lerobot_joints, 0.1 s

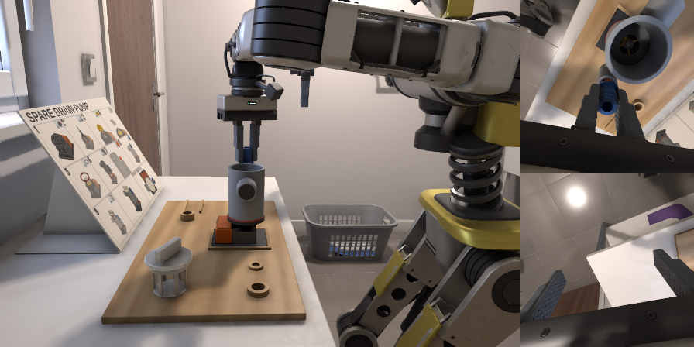R joints 10 104 7 125 -68 96 -144, 298 -358 1060, 0 0 -100, 0 100 0, 110. L joints 96 20 -92 97 96 -89 16, 419 28 973, 0 0 -100, 88 48 0, 20. Torso joints 399. Base. Camera 326 761 1130, 8 -96 -26, -100 -9 2
{"right_j1.pos": 10.4, "right_j2.pos": 104.0, "right_j3.pos": 7.4, "right_j4.pos": 125.2, "right_j5.pos": -68.3, "right_j6.pos": 96.3, "right_j7.pos": -144.0, "right_grip.pos": 100, "left_j1.pos": 96.1, "left_j2.pos": 19.8, "left_j3.pos": -92.0, "left_j4.pos": 97.1, "left_j5.pos": 95.5, "left_j6.pos": -89.4, "left_j7.pos": 16.1, "left_grip.pos": 18, "t1.pos": 399.0, "forward.pos": 0.0, "left.pos": 0.0, "turn_left.pos": 0.0}

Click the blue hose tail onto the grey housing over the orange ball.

{"right_j1.pos": 10.4, "right_j2.pos": 104.0, "right_j3.pos": 7.4, "right_j4.pos": 125.2, "right_j5.pos": -68.3, "right_j6.pos": 96.3, "right_j7.pos": -144.0, "right_grip.pos": 100, "left_j1.pos": 95.9, "left_j2.pos": 19.7, "left_j3.pos": -92.1, "left_j4.pos": 97.1, "left_j5.pos": 95.4, "left_j6.pos": -89.3, "left_j7.pos": 16.1, "left_grip.pos": 0, "t1.pos": 399.0, "forward.pos": 0.0, "left.pos": 0.0, "turn_left.pos": 0.0}
